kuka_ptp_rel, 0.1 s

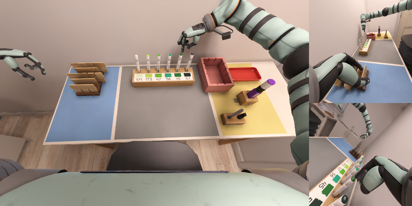R joints 77 49 -63 64 -71 85 85, 564 -126 184, -10 26 -96, -3 97 26, 0, tips 17 37 67, 15 39 104, 5 36 63. L joints 98 94 -120 75 -42 94 87, 407 439 205, -44 -36 -82, -64 76 0, 15, tips 13 -20 104, 13 -59 105, 6 -36 62. Torso joints 248. Base. Head 0 57. Camera 123 2 552, 43 0 -90, 0 -100 0

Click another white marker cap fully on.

R: PTP_REL {A1 -0.09, A2 -0.28, A3 -0.06, A4 -0.21, A5 -0.04, A6 -0.17, A7 -0.05}
L: PTP_REL {A1 -0.03, A2 -0.02, A3 0.00, A4 -0.06, A5 0.01, A6 0.04, A7 -0.06}
L: GRIP(15.6)
